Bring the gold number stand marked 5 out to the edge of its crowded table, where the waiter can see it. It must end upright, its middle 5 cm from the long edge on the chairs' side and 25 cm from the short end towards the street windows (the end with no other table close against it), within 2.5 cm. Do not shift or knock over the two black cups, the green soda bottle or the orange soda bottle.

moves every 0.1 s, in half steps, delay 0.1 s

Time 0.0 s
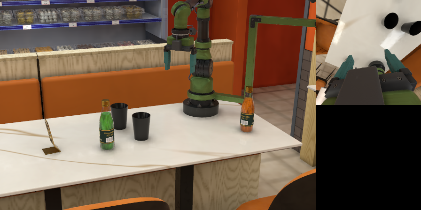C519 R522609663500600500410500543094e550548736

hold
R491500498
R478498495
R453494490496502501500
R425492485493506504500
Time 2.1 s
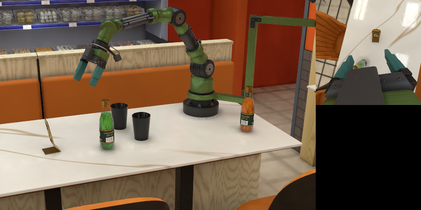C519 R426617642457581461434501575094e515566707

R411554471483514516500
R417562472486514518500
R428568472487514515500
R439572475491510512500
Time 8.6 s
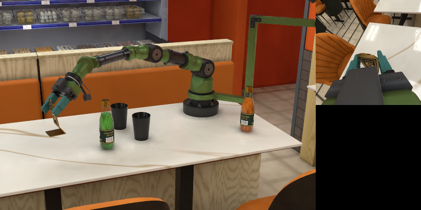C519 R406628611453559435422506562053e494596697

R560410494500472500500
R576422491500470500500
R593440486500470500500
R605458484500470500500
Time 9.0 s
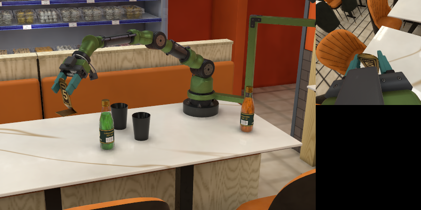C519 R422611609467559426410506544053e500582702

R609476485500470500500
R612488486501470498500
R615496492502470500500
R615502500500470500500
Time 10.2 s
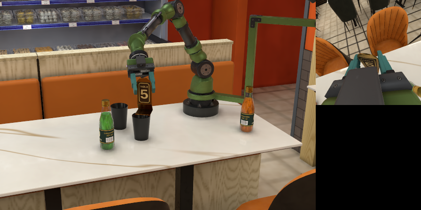C519 R495617616520559422402505479053e518557726

R600534540502470500500
R602536540500470500500e522488513
R601538538500470500500e528488504
R601536538500470500500e527490500
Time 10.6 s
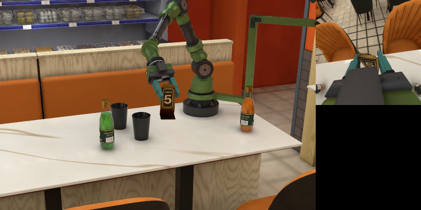C519 R517625625537560429410505457053e523554729

R603534536500470500500
R602536534500470500500
R604536531502468500500
R605534529501468498500
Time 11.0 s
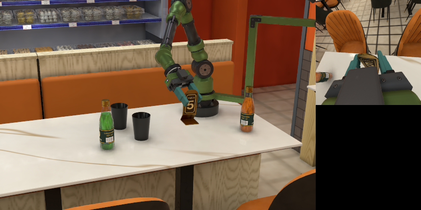C519 R539632632552560439422505438053e526553729

R605534527500470500500
R604534523500472500500
R605534517500472500500
R606534512500472500500
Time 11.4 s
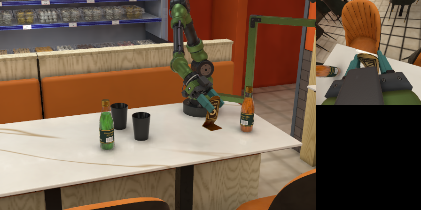C519 R562640637565559452437506422053e523555724

R603538511500478500500
R598540508500484500500e471532447
R579546502500492500500
R554550496500496500500
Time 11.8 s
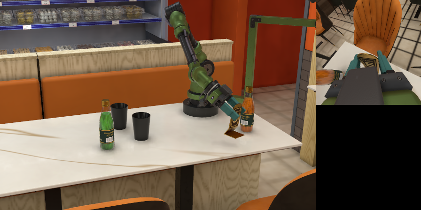C519 R583649639570559461448505415053e516562712

R530548495
R512540497
R504528499
R500518500
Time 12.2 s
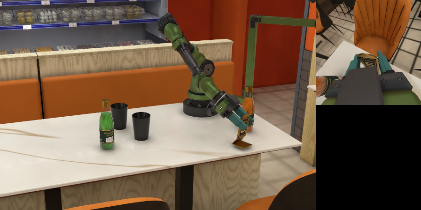C519 R587658638571559461448506415053e509572704

R500508498
hold
hold
R498502500
R498502500500500500522
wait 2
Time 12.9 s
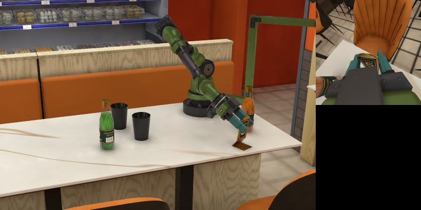C519 R587659638571559461448506415053e509573703

hold
hold
hold
R498498500500500500519
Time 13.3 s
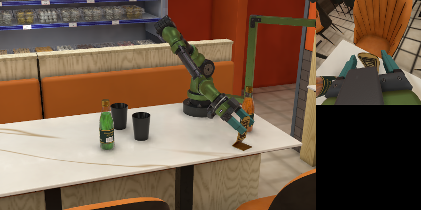C519 R587659638571559461448506415075e508573703

R495490503
R491478504
R482458510
R473440515
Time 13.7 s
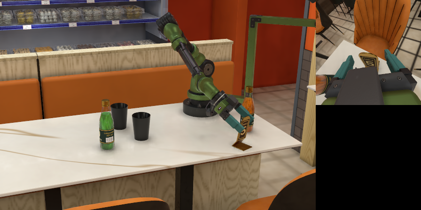C519 R585654639571559461448506415094e512567708

R467428518
R465422518
R465424518
R469432517
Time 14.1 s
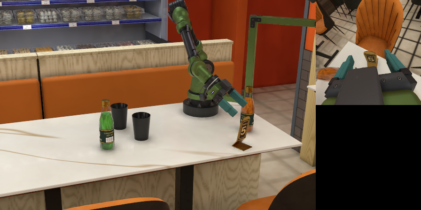C519 R578640642570560461448506415094e522557721

R478450513
R487470507
R495486503
hold
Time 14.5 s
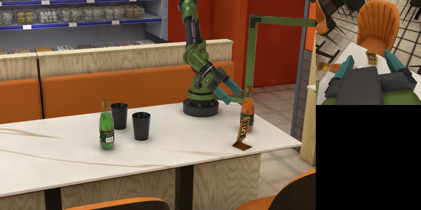C519 R574630645570560461448506415094e534551731

hold
hold
hold
hold
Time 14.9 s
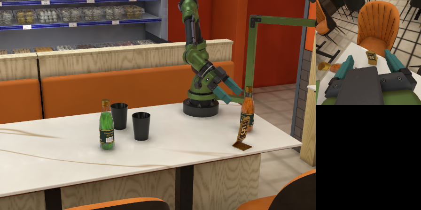C519 R574630645571559461448506415094e534551730

hold
hold
hold
hold
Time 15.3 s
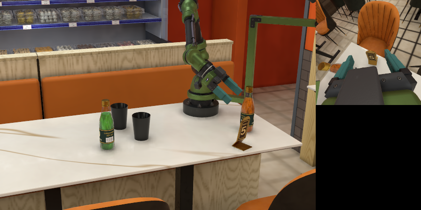C519 R574630645571559461448506415094e534551730

hold
hold
hold
hold
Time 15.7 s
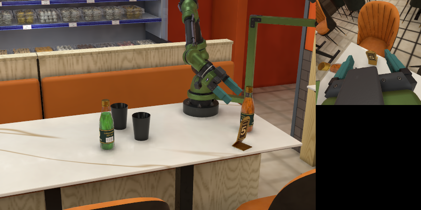C519 R574630645571559461448506415094e534551730

hold
hold
hold
hold
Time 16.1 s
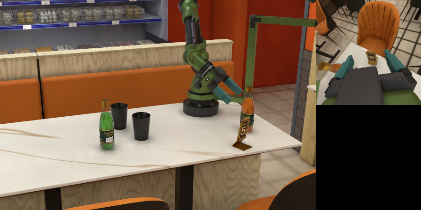C519 R574630645571559461448506415094e534551730

done
